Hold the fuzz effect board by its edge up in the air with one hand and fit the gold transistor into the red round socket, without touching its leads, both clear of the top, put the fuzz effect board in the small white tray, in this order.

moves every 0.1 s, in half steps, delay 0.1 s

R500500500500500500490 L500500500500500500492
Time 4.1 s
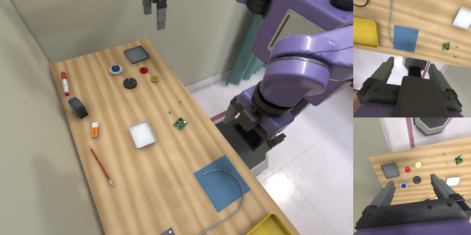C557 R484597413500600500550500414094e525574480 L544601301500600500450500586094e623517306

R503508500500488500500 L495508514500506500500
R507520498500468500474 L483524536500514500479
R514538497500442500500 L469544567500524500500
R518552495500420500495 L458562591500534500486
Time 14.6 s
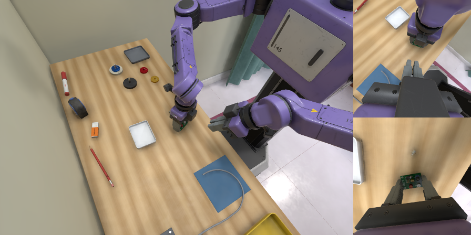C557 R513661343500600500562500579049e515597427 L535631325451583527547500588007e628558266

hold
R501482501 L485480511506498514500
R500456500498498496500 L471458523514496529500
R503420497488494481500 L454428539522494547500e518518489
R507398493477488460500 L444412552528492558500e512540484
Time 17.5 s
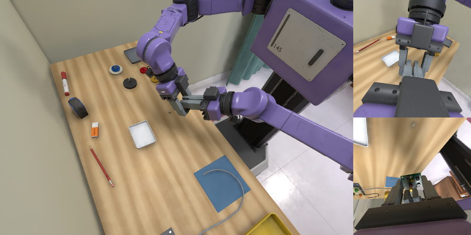C557 R515629341549584477547497588049e513593433 L511621342420547537541500591007e616577266

L500500500499500499500
hold
L501502501
L503502500
L504504498
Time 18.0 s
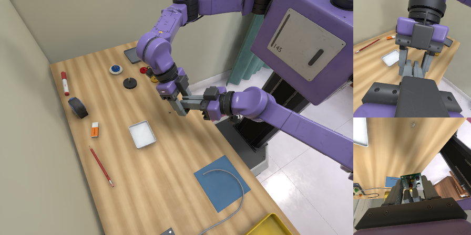C557 R515629341549584477547497588049e513593433 L511621342420548536541500591007e616576266

L504504498
L504508498
L507510498
L507512498
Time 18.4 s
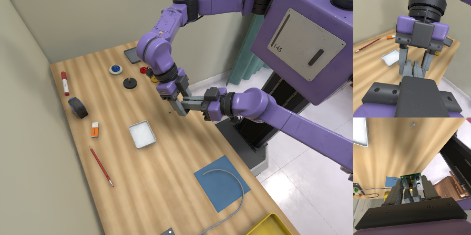C557 R516630341549584477547497588049e513594433 L512622341420547536541501591007e616577266

L507512498
L508512497
L508512497
hold
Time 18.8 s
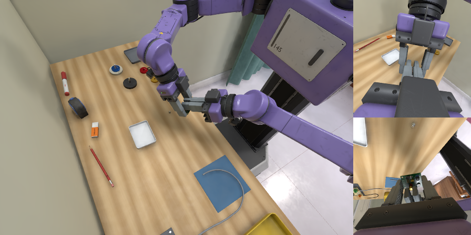C557 R516630341549584478547496588049e513594433 L513623341419547536541501591007e617578266

L504508498
hold
hold
L500500500
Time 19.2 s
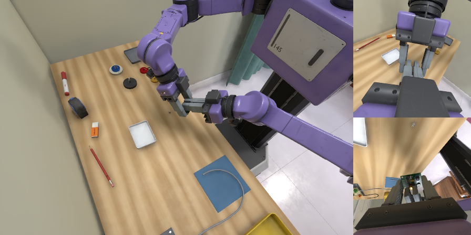C557 R516630341549584478547496588049e513594433 L513624341419547536542501591007e617579265

L497494503
L494492503
hold
L499496501
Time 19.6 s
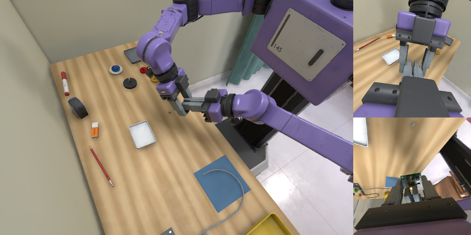C557 R515629341549584477547497588049e513594433 L512623341420548536541501591007e617578266

hold
hold
hold
L500500500500500500510
L500500500500500500506
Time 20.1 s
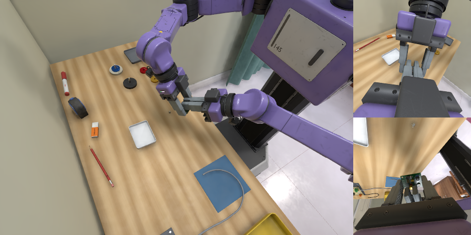C557 R515629341549584477547497588049e513593433 L512623341420548536541501591012e617577266

hold
hold
hold
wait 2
L507492498
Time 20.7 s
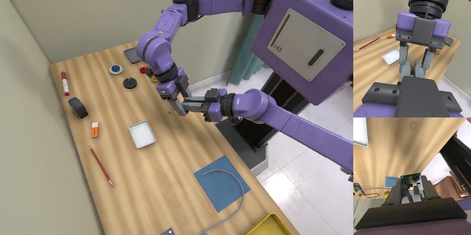C557 R515629341549584477547497588049e513594433 L512623341420548536541501591013e617577266

R497502500500498503500 L518482492
R481510497500486508500 L540462483
R461522492499470518500 L561456472498502496508
R436536485499450531500 L574480457491504481500
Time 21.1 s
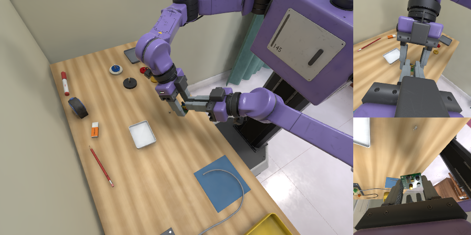C557 R514630341547586479543498590049e513593432 L517619339420548536541501591014e620575265

R413546480499436543500 L577520448481506461525
R398552478498428550500 L568552446475506450500
R393554478497424551500 L557566449475508447514
R393554475497422551500 L545564460478508453500
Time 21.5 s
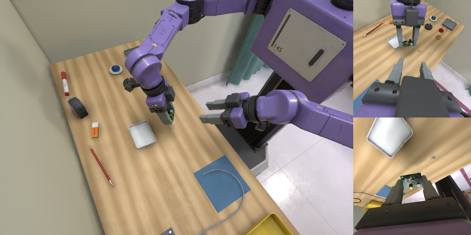C557 R499639337531595494505505600049e515586419 L529622331433567532544501590059e629561264

R395552475498426550500 L535552467481506461500
R415554477498440541500 L523532481487504475500
R437552483499456531500
R466548490499474518500
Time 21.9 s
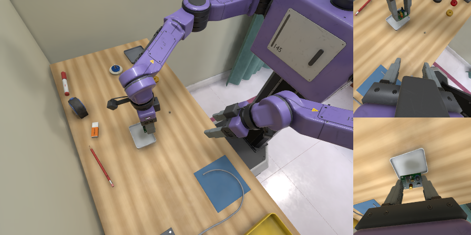C557 R482648333506600500463502593049e519585407 L535631325450582527548500588060e628555267

R484538496
R496524499
R499512499
R500506500
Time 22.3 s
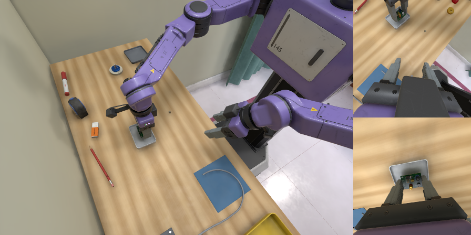C557 R479654332500600500456500590049e521588404 L535631325451583527548500588060e627555267

hold
hold
hold
R500510500
R500520500
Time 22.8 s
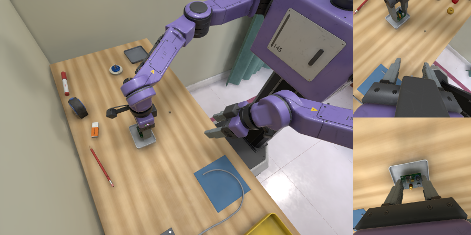C557 R479655332500600500456500590049e521588404 L535631325451583527548500588060e627555267

R500526500
R500524500
R500518500
R500512500500500500510
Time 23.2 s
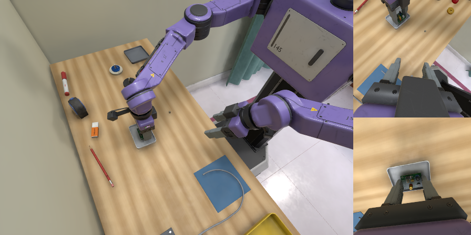C557 R479658332500600500456500590049e522590403 L535631325451583527548500588060e627555267

R500506500500500500507
hold
hold
hold
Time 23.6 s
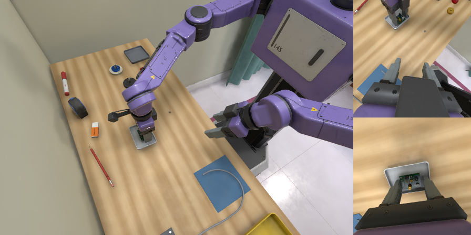C557 R479660332500600500456500590056e522591403 L535631325451583527548500588060e627554267

hold
R499488501
R500470503500500500503
R505440510
R514418521500500500514
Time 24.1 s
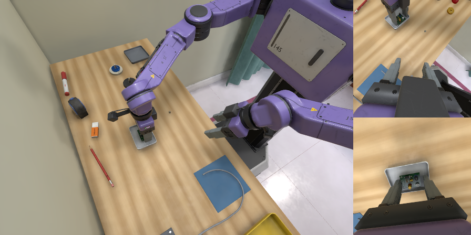C557 R479658332500600500456500590059e522590403 L535631325451583527548500588060e627555267

R521400533
R529396543501500499507e471450574
R529408543
R524426536
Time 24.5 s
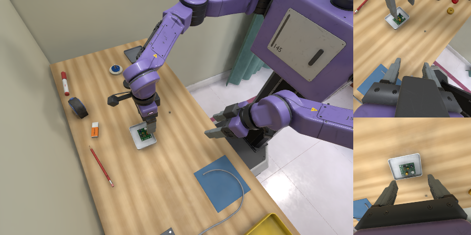C557 R482642337499600500456500590080e516582413 L535631325451583527548500588060e627555267

R515456522
hold
hold
R500500500
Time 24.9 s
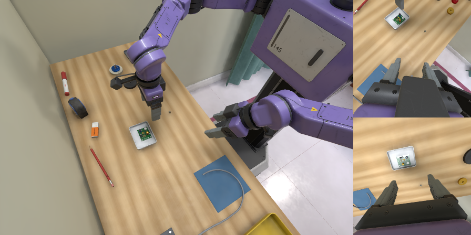C557 R485633342500600500456500590080e514577420 L535631325451583527548500588060e627555267

hold
hold
hold
hold
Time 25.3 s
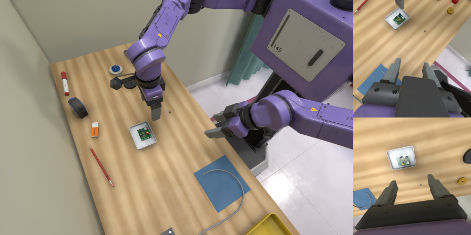C557 R485633342500600500456500590080e514577420 L535631325451583527548500588060e627555267

hold
hold
hold
hold
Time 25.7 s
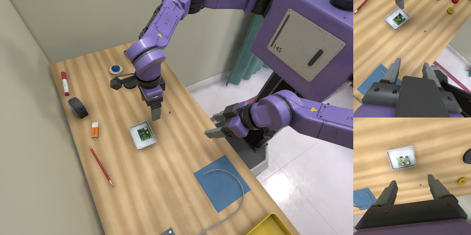C557 R485633342500600501456500590080e515577420 L535631325451583527548500588060e627555267

hold
hold
hold
hold
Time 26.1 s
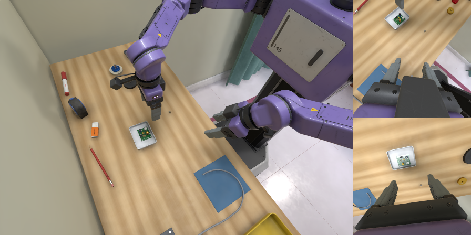C557 R485633342500600500456500590080e515577420 L535631325451583527548500588060e627555267

done
